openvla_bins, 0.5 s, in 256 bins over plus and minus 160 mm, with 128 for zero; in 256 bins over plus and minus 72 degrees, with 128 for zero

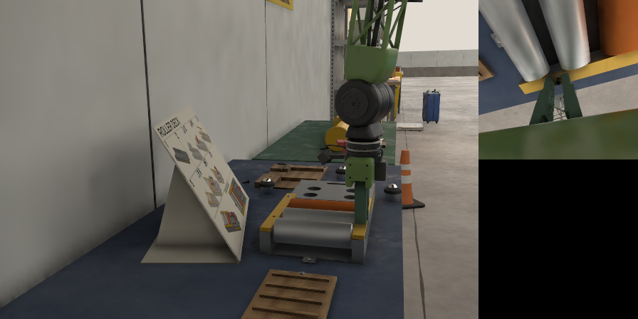R 243 127 959, 3 98 21, 37 -20 91, 15. Base. Camera 384, -3 -98 -21

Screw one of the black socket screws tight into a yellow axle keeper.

127 127 128 126 66 115 38 128 128 128
